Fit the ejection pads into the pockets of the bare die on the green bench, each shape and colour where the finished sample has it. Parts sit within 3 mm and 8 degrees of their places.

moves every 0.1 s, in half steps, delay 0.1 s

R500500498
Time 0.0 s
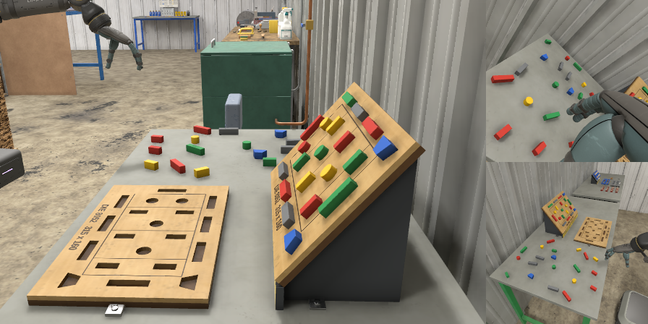C520 R414549588500600500598500480080t513490603i518589604m503590605e316516562

R500494498
R502480498e500482500
R502462498e502464500
R502444496e502448500
R500434496e502444498
R500438498e502446500
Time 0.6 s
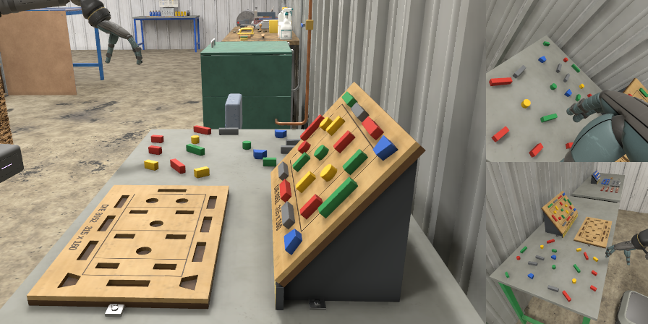C520 R414543588500600500598500480080t513490603i518589604m503590605e316511562

R500442498e502446500
R502452498e500448502
R502466498e498454502
Re498472502
R500494498
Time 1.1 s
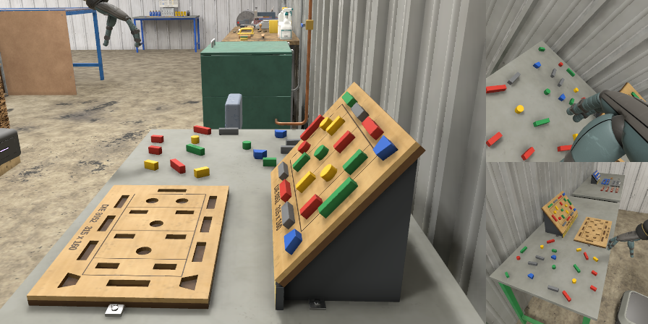C520 R414532588500600500598500480080t513490603i518589604m503590605e316500562

hold
hold
R496506482502494500500t500502501i500498501m500497500
R489514466504486500500t500508501i500492501m500492500
R483524446508476496500t500511501i500489501m500488500
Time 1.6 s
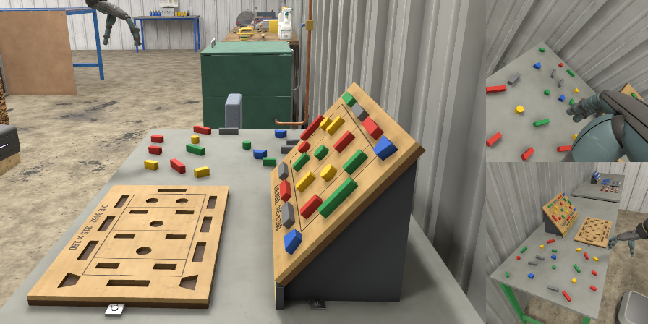C520 R413532586500600501599500483080t513493604i518586605m503586605e314497560

R478532431514468494500t500512500i500488500m500488500
R478538419518462494500t500511500i500489500m500488500
R480542410520458494500t500512500i500489500m500488500
R488544406520456496500t500503500i500497500m500495500
R496546402520454498500t501513499i500493499m500497499
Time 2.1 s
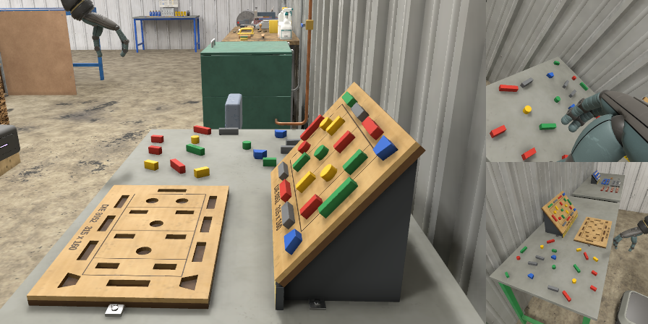C520 R409539570504599514599495510047t513509605i518569606m503569605e307482539

R510550400520454500500t500502500i500498500m500498500
R524556399518454502500t500504500i500495500m500495500
R546556403514454502500t500511498i500491499m500495499
R564554408512452502500t502529492i499481496m500490498
R586556418508452500500t500503500i500498500m500499500
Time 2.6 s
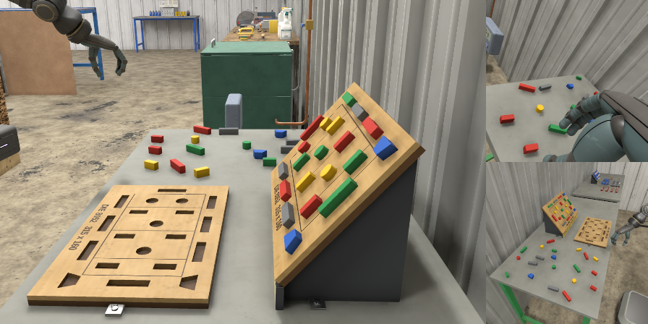C520 R415550551496597526591492542022t513525603i517557604m504562604e323480508

R600562430504454500500t499490502i500507501
R611572443498468500500
R613578453494486498500
R609586463488500496500
R605590469482506492500
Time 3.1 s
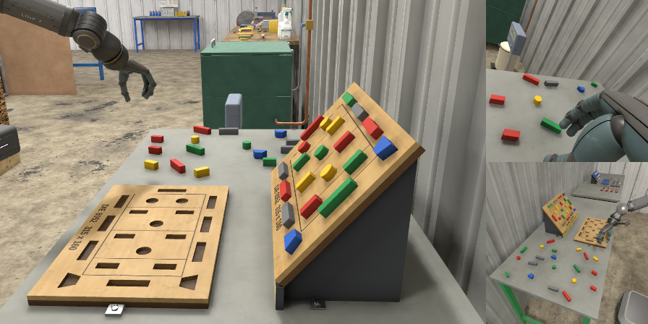C520 R437565539491597524580493560035t512516604i517563605m503563605e349497493

R599596476478510491500
R590602480474512491500
R574610486472514491500
R554612491472514491500
R534596495480512492500
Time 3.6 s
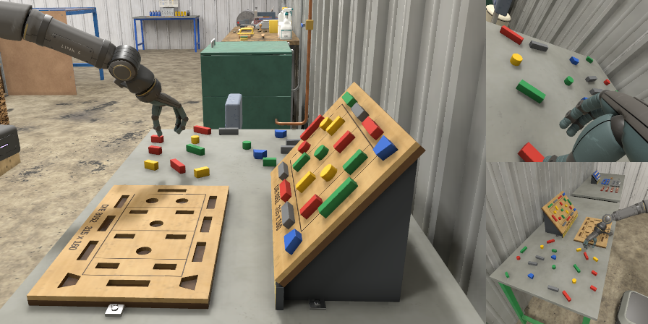C520 R455588534497600506584499555035t512515605i517563605m503563605e364512501

R518572498488508494500
R508540498
R502518500
hold
hold
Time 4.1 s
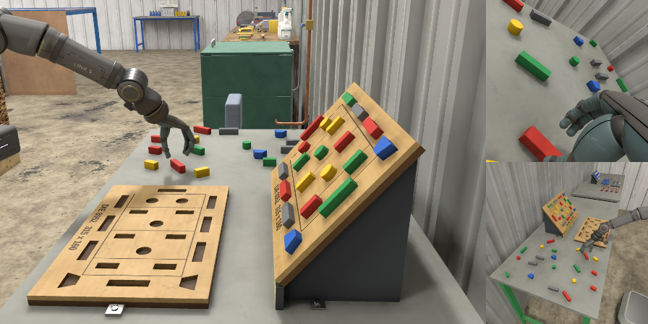C520 R457597534499600500586500552035t512515605i517563605m503563605e367517504

hold
hold
hold
R500498498
R500496498
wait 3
R498512498t500504500i500498500m500498500
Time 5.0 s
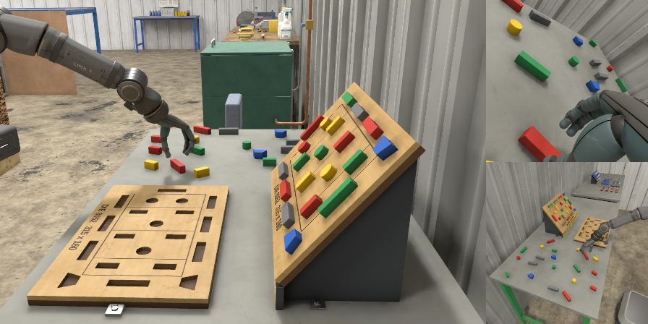C520 R457597534500600501586500552035t512515605i517563605m503563605e367517504

R498526498500500498500t500506500i500496500m500496500
R496534498i500496500
R498532500t500505500i500496500m500496500
R498522500t500504500i500496500m500496500
R500512500t500504500i500496500m500496500
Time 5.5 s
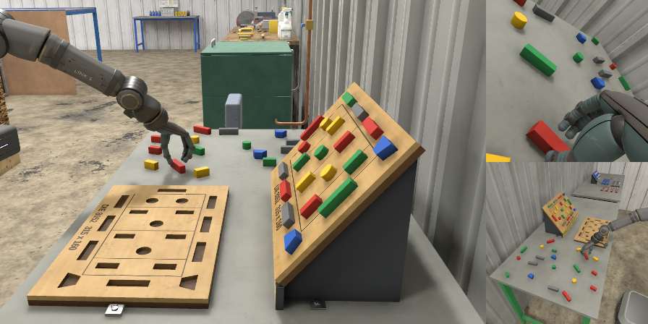C520 R457603534500600501586499552023t512522605i517558605m504558605e368519503

R500506498t500504500i500496500m500496500
R500502498t500504500i500496500m500496500
Rt500504500i500496500m500496500
R500496498t500505500i500496500m500496500
R498482498t500500499m500498500
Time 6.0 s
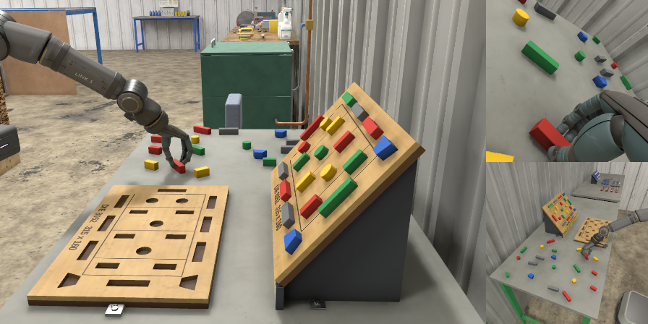C520 R457603534500600500586499552013t513527605i517553605m504553605e368520503

R498462494t501506498i500497499
R493440476500506500500t501513496i500494498m500498499
R487426450500512500500t502517494i500491497m500496498
R478436419500518500500
R471454393500522502500i499490497m500494498
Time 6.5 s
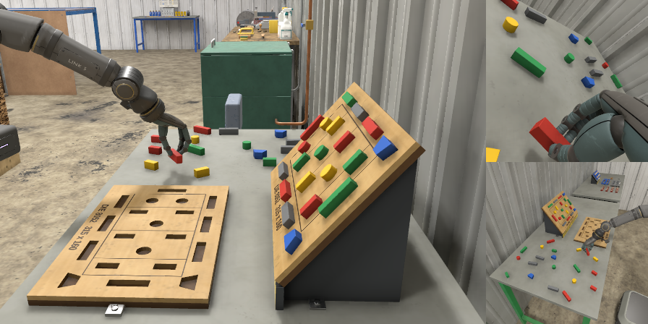C520 R456594529501600500588499548010t513529604i518552605m503553605e365514502

R467478377500524502500t501514495i499490496
R465490369500526502500
R465496367500526500500
R465498367500526500500
R465500367500524500500
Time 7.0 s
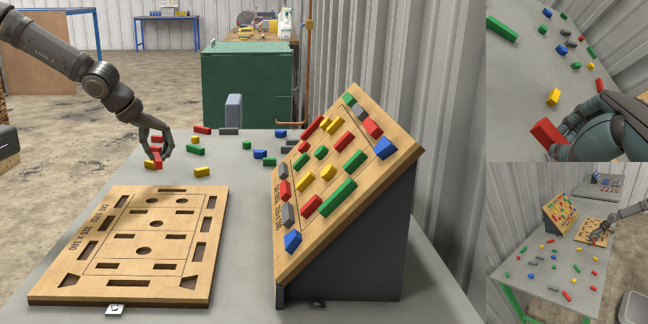C520 R448590500500600501595499530010t513529604i517552605m503552605e355505490

R465500367500524502500
R465500369500524502500
R465500369498526502500
R465502369498526500500
R465504369498526500500
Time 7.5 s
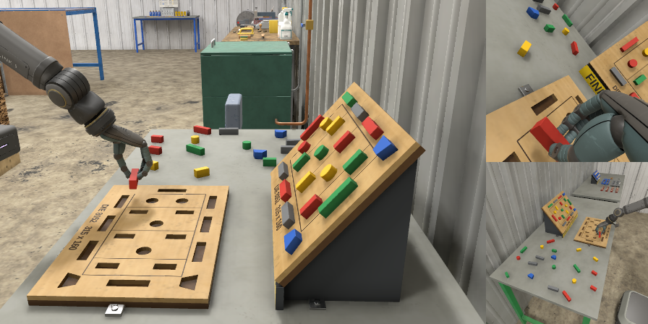C520 R441590472500600500599500512010t513529604i517552605m503552605e349504481

R467514375500524500500
R469524387500522500500
R478536417500518500500
R487538448500514500500
R493530476
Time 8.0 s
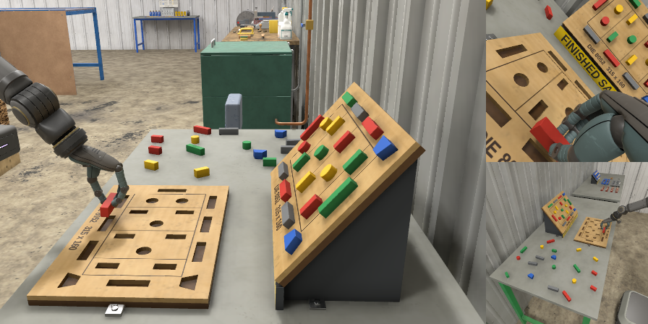C520 R435595451500600500600500497010t513529604i517552605m503552605e346509474

hold
hold
hold
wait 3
R500500502t500514496i500490497m501494497
hold
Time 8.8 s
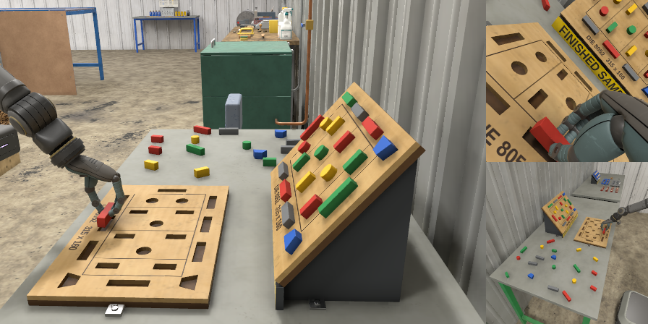C520 R434597450500600500600500496010t513529604i517552605m503552605e346510474

hold
R500500500
hold
hold
R498502500500502500500
R494502498
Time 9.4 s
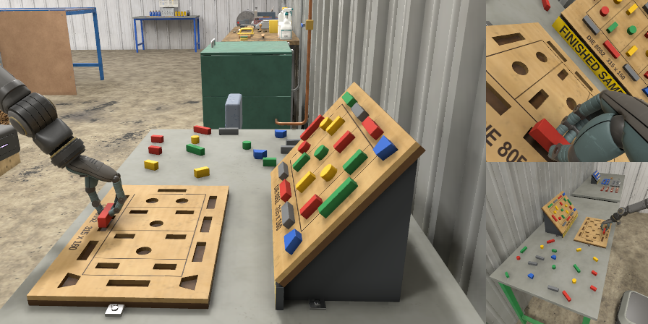C520 R434597450500600500600500496010t512528605i518551605m504552605e346510474

R494502498498502500500
hold
Rt501516494i500492497
hold
hold
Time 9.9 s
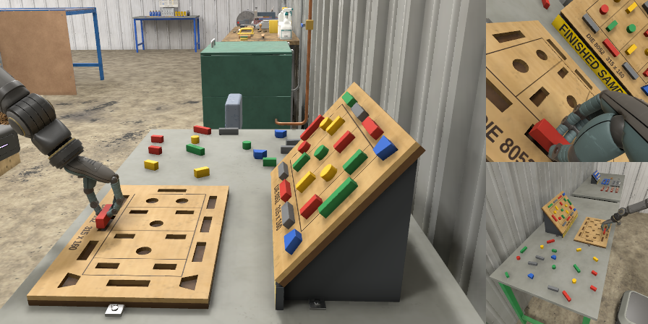C520 R434598450500600500600500494010t512528605i518551605m504552605e346509474

R500500502500502500500
R502502502502504500500
R502504502
R502506502
R500508500t502515495i499491497
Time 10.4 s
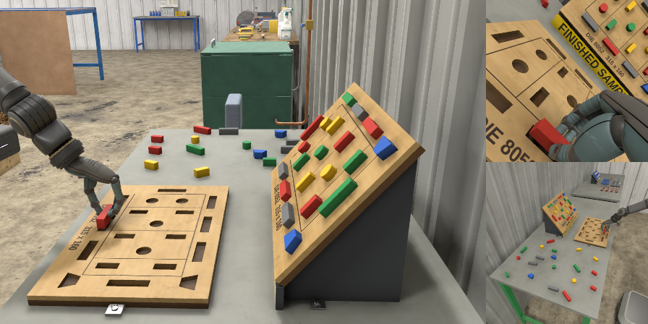C520 R434598450500600500600500493010t512529604i518551605m504552605e346509474

R500510500
R500514500
R500518500
R500518502
R500520502
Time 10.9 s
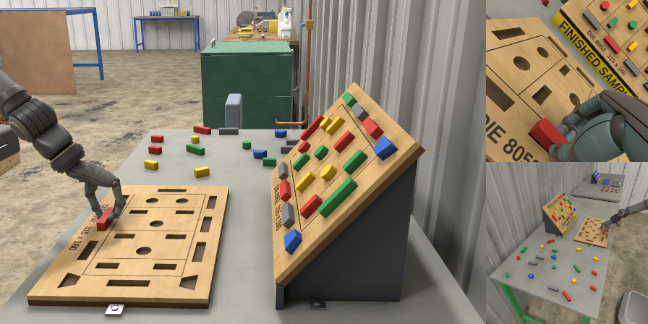C520 R434600450500600500600500493010t513529604i518551605m504552605e347511473

R500518502
hold
hold
R500506504490498498500
R498498506482498496500
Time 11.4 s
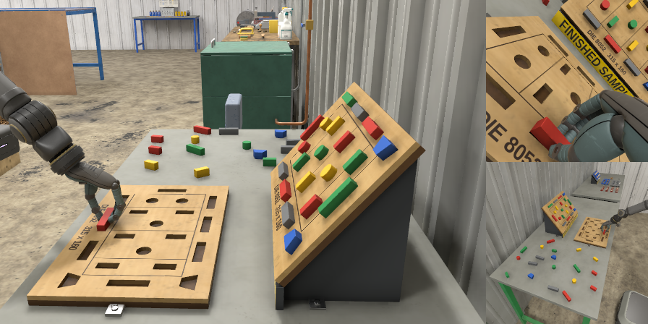C520 R434601450501600499600499493010t512529604i518551605m504552604e347511474

R498502506482498496500
R500510504
R500516504
R500518502
R500518502
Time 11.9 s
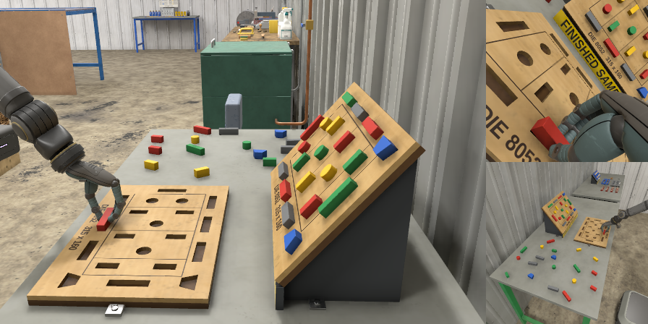C520 R434601450503600491600497493010t512529604i518551605m504552605e347509476

R500518502
hold
hold
R500506500t502508498i500496499m500497499
R498500498t500499500i500499500m500499500
Ri500501500m500501500
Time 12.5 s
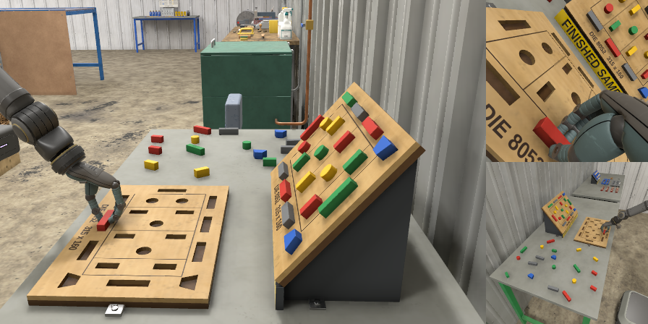C520 R434601451502600491600497494011t513528605i518552605m504552605e347509476

R498498498t500499500i500501500m500502500
R498496500t500499500i500502500m500502500
R500490500t500498500i500502500m500502500
R500476504500498500500t500490500i500509500m500509500
R502460516500494500500t500489500i500511500m500510500
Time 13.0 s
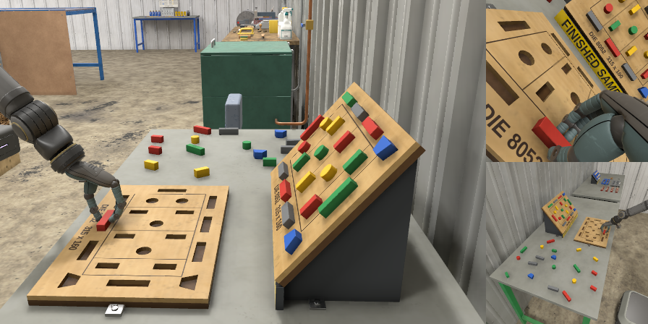C520 R434600451502600491600497494020t512524605i518556605m504557605e347508476

R503454548500482500500i500507500m500507500
R504458584502468500500
R505470614504458502500m499500500
R507482630504452502500
R507492638506450502500
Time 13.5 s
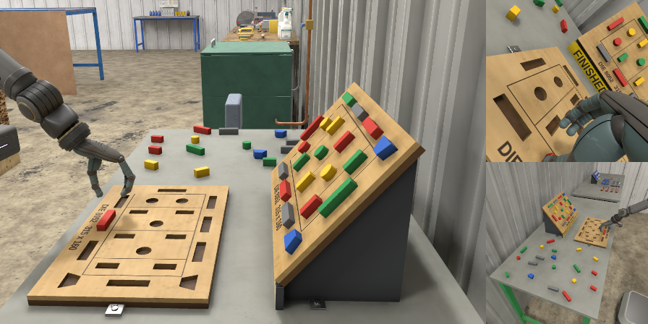C520 R435593468503600493599498516035t512515605i518564605m503564605e344503478

R509496640504450502500
R509498640504450504500
R509500642504450504500
R507500642504450504500
R507498642504450504500
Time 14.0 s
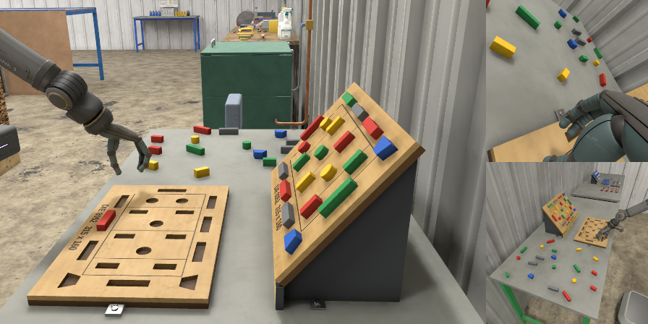C520 R437592498503600497586499550036t512515605i518564605m503564605e348504480

R507498642504450504500
R509502640504450504500
R509506636504450504500
R507512626502454504500
R504522600502462502500
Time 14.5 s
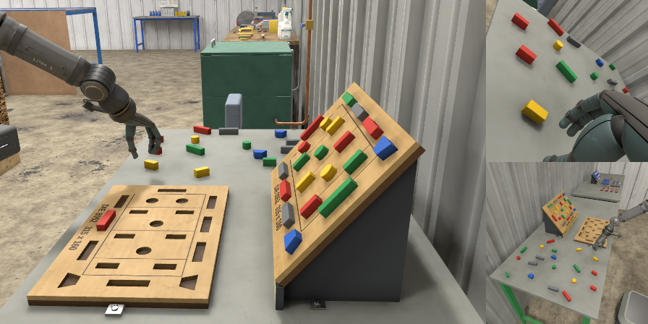C520 R439593527501600499563500578036t512515605i518564605m503564605e357510487

R504530566502474502500
R503526532
R500514512502494500500
hold
hold
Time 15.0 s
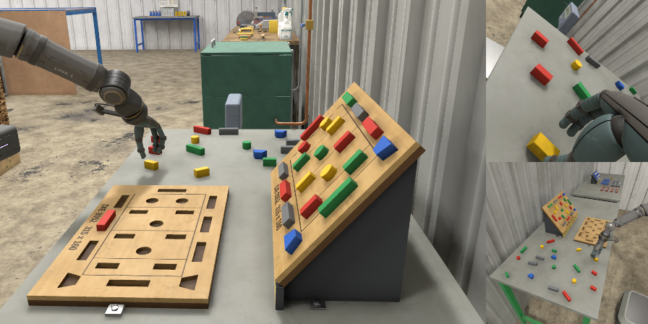C520 R439597536500600500553500585036t512515605i518564605m503564605e361515489

R500498500500500500500
hold
hold
R500512498t500506500i500495500m500496500
R500524498
R498532500i500495500m500496500
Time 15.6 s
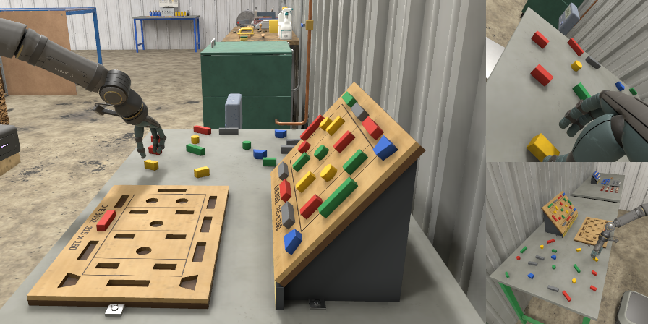C520 R439598536500600500553500585031t512518605i518561605m503562605e362516489

R498530500t500505500i500495500m500496500
R498522500t500505500i500495500m500496500
R500514498t500505500i500495500m500496500
Rt500504500i500495500m500496500
Rt500505500i500495500m500496500
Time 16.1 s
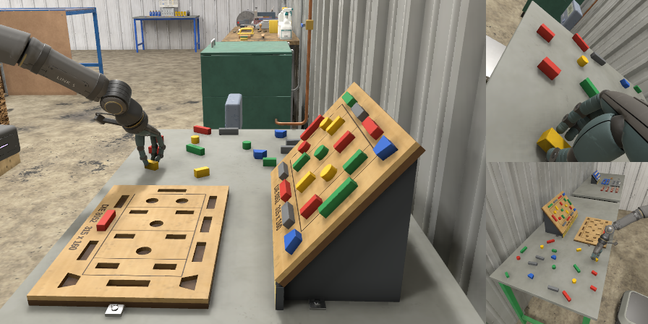C520 R439603536500600500553500585017t513525605i518554605m503556605e363519489

Rt500505500m500496500
R500496500t500500499i500500499m500496501
R500482498t500503499i500497499m501500500
R496464494t501510497i499493498m500499499
R483440478500496500500t501516495i499490497m500497498
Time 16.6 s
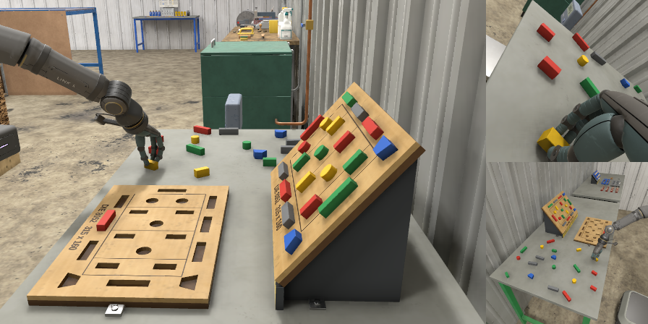C520 R439603536500600500553500585013t513526605i518552605m503552606e363518489

R467428459500492500500t502519494i499488496m500495498
R446438433500486500500t502517494m500495498
R430458414500484502500
R420478400500482502500
R415490396500482502500
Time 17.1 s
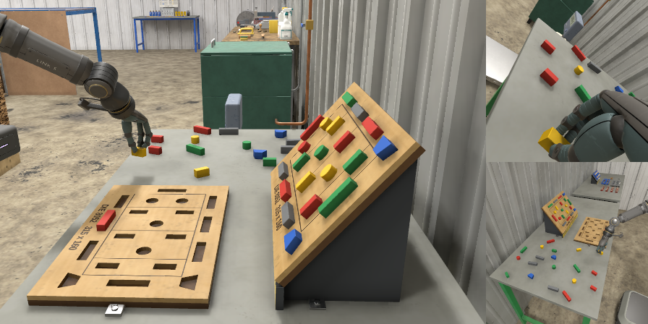C520 R431591527500600500548500588010t512529604i518551605m503553605e354510483

R413498394500482500500
R413500394500482500500
R413500392500482500500
R413500392500482502500
R413500392500482502500
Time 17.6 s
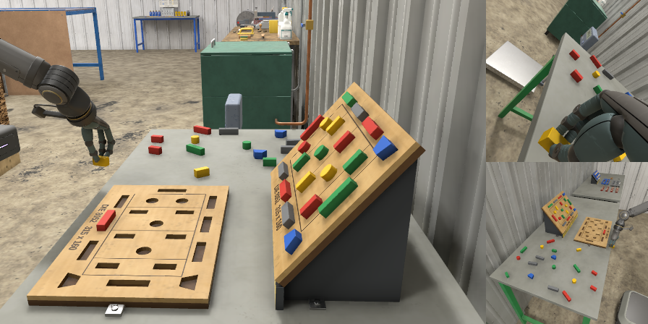C520 R412590502501600500535500594010t512529604i518551605m503553605e335506469

R413500394500482502500
R418500398500482502500
R424502404500484502500
R438502421500486500500
R453504441500490500500
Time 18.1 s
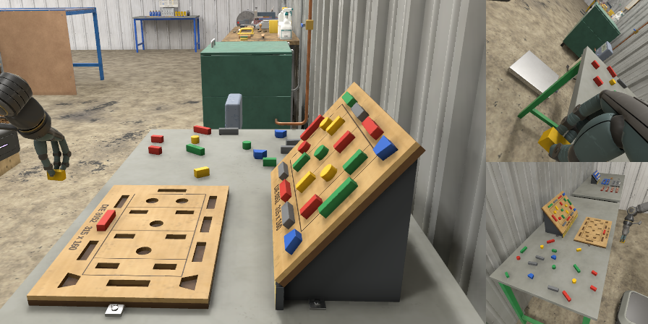C520 R394590481500600500523500597010t512529604i518551605m503553605e322505463

R473502467m501494498
R488502484
hold
hold
hold
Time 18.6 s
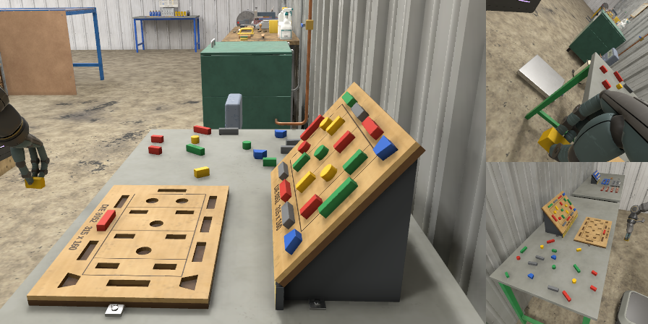C520 R389591475500600500520500598010t512529604i518551605m504552605e320506462

hold
B506499502
B516496505
B527493508
B537491511
B546490513
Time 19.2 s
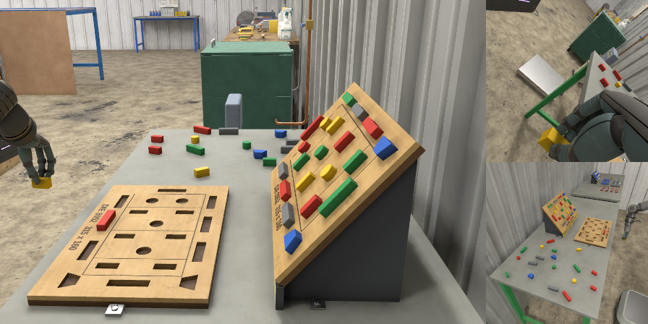C520 R397590473500600500518500598010t512529604i518551605m504552605e331506459

B554488516
B560486518
B564485519
B566485519
Rt503515495m500494497 B565486519
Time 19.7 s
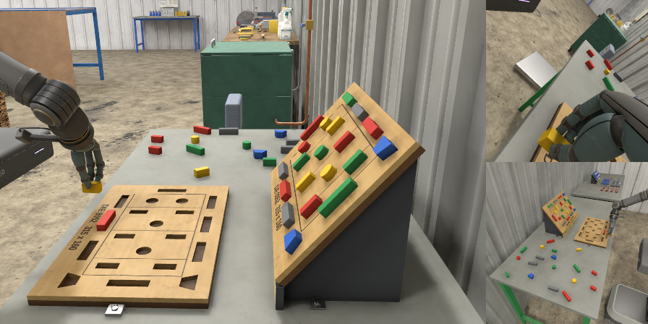C520 R429590467500600500512500599010t512529604i518551605m504552605e365506448

B563486519
B559487518
B553488516
B545490513
B535492510
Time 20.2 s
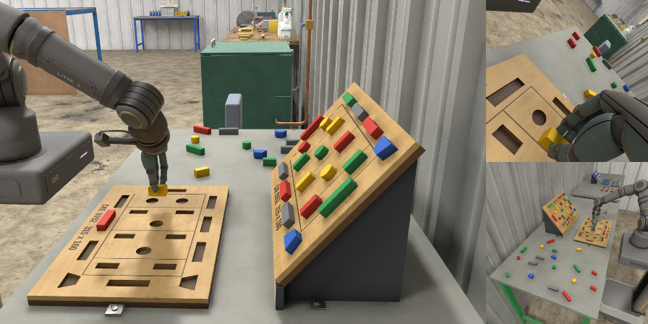C520 R462591464500600500506500600010t513529605i518551605m504552605e398506441

B525494507
B514496504
hold
hold
hold
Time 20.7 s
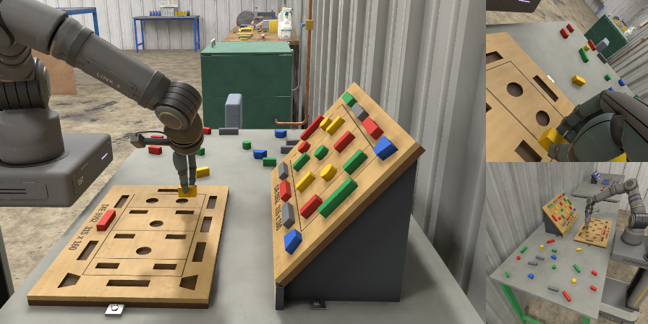C520 R472591463500600500504500600010t513528605i518551605m504552605e405506439

hold
hold
R498520494500500502500
R496540490
R496544488500500504500
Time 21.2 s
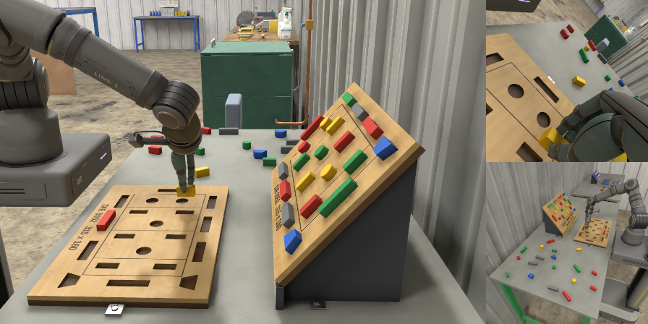C520 R471592462500600500504500600010t513528605i518551605m504552605e406507438

R498534490
R498520496
hold
hold
hold
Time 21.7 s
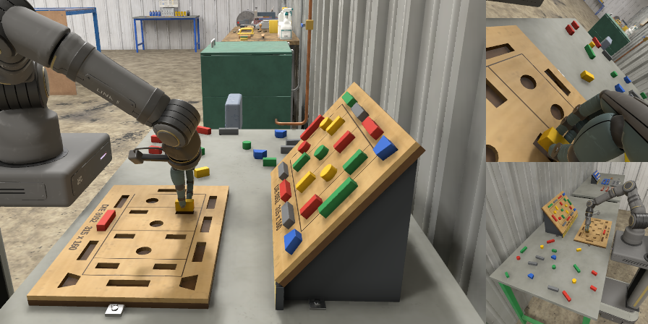C520 R470598461498600500504500600010t513528605i518551605m504552605e407510437

hold
R500502498502502500500
R500504498
R500508498504502500500
R500512498
R500516500
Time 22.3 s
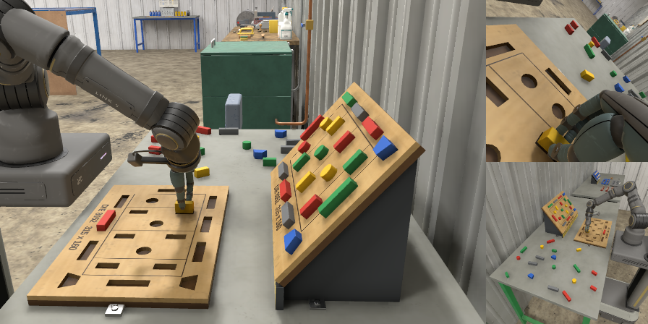C520 R470599461498600502505498600010t513528605i518551605m504552605e407511436

R502518500
R502518500
R500516500
R500512500
R500510500t501516494
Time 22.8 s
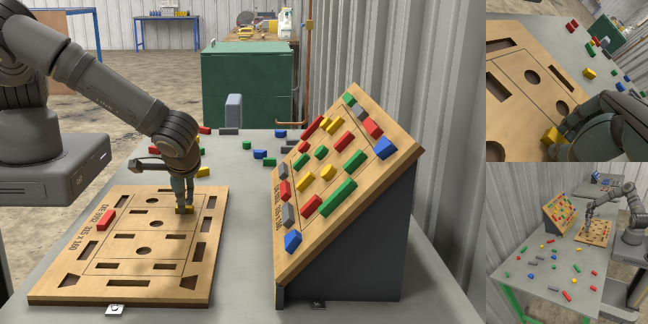C520 R470601461498600502505498600010t513528605i518551605m504551604e408512436

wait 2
R502504500t500508498i500494498m500498499
R502500500t500500501i500500501m500500501
R502498500t500499500i500501500m500501500
Rt500499500i500501500m500502500
R500496500t500499499i500502499m500502499
R500490500t500498500i500503500m500503500
R502476504t500490499i500509499m500508500
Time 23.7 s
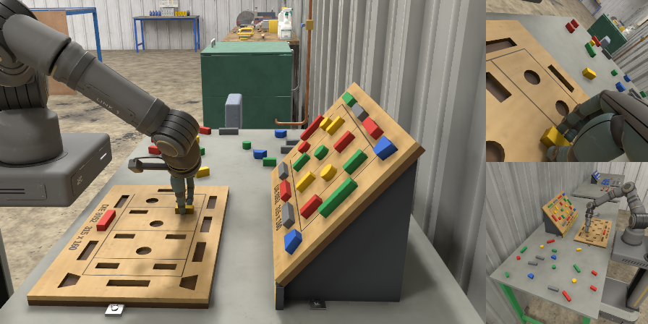C520 R470601461498600502505498600016t513525605i518554605m504554604e408512436

R504462514t500486500i500513500m500514501
R513452544t500486500i500512500m500513501
R522454577t500492500m500507500
R531466607498500500500
R535480625
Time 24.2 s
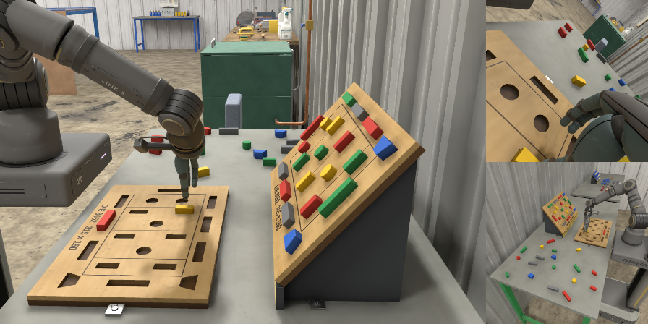C520 R473593471498600502505498600044t513511605i518568605m504568605e409506440

R537492633
R537498637500500498500
R537500637
R537498637
R537498637
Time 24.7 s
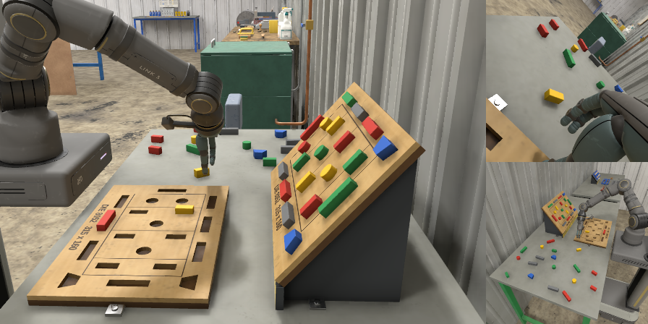C520 R481592497499600501505499600045t513511604i518568605m504568605e418505447

R537500637
R537500637
R537500635
R537500635500500498500
R537500635
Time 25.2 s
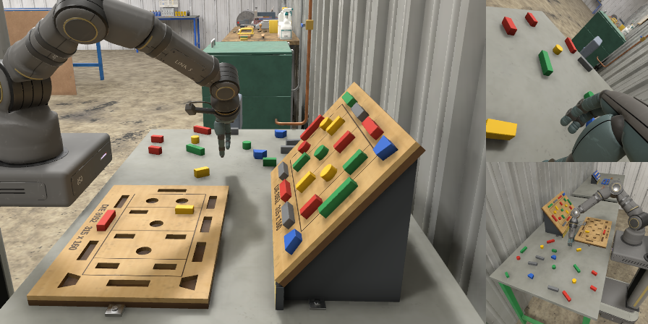C520 R490592529499600501505499600045t513511604i518568605m504568605e434508464

R537498637
R537498637
R537500637
R535502635500500498500
R535508629
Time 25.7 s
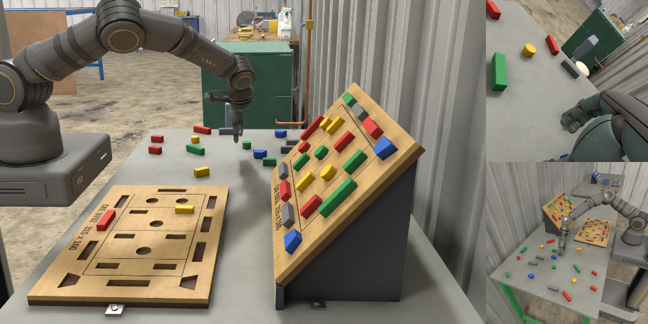C520 R498592558499600500505500600045t513511604i518568605m504568605e444516485

R533516619
R524528589
R517534558500500498500
R509526526
R504514510
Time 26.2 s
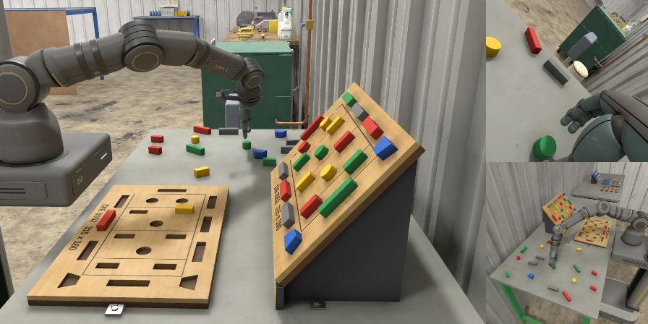C520 R502597576499600500505500600045t513511604i518568605m504568605e447526501

hold
hold
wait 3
R500498496
hold
R500498496
